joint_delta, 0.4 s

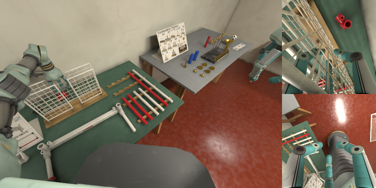R joints 130 59 -102 107 -113 134 6, 405 -329 485, 0 0 -100, -99 10 0, 40, tips 0 -28 147, 25 14 147, -24 14 147. L joints 74 45 -66 33 -140 105 -2, 577 550 174, 0 0 -100, 71 70 0, 30, tips 0 23 146, 20 -11 147, -20 -11 147. Torso joints 407. Base. Head 5 49. Camera 104 7 709, 65 6 -76, 9 -100 0

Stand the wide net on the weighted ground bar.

R500500500500500500500501t500500500i500500500m500500500 L500500500500500500500488t500493500i494503500m506504500
